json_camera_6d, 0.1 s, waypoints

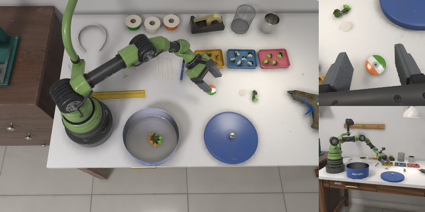R 201 -93 974, 68 65 34, -57 76 -30, 66. Camera 1689, 0 -37 -93
{"arm": {"position": [0.201, -0.093, 0.974], "rotation": [0.457, -0.010, -0.890, -0.571, 0.763, -0.301], "gripper": 0.066}}

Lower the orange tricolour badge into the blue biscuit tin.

{"arm": {"position": [0.203, -0.090, 0.978], "rotation": [0.457, -0.013, -0.889, -0.575, 0.759, -0.307], "gripper": 0.066}}
